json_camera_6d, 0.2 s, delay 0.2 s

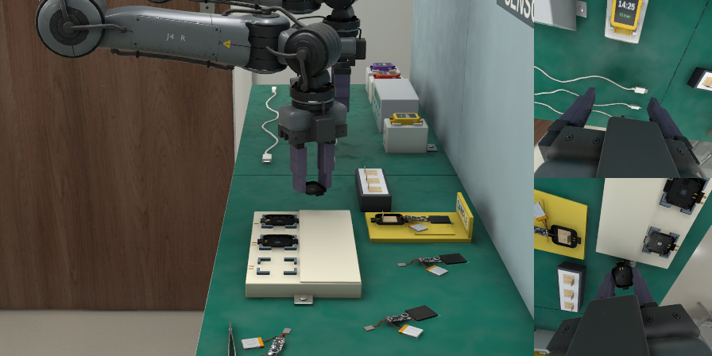R 71 5 1293, 1 93 36, -92 15 -37, 34. L 140 -152 1582, 1 94 35, -3 35 -94, 94. Base. Camera 521, -1 -94 -35
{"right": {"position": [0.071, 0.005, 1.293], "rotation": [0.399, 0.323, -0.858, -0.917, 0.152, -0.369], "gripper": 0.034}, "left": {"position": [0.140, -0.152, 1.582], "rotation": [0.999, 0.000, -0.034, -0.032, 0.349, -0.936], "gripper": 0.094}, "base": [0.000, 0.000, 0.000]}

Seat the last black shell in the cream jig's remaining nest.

{"right": {"position": [0.052, 0.030, 1.225], "rotation": [-0.249, 0.344, -0.905, -0.968, -0.074, 0.238], "gripper": 0.024}, "left": {"position": [0.140, -0.153, 1.582], "rotation": [0.999, -0.001, -0.034, -0.032, 0.350, -0.936], "gripper": 0.094}, "base": [0.000, 0.000, 0.000]}
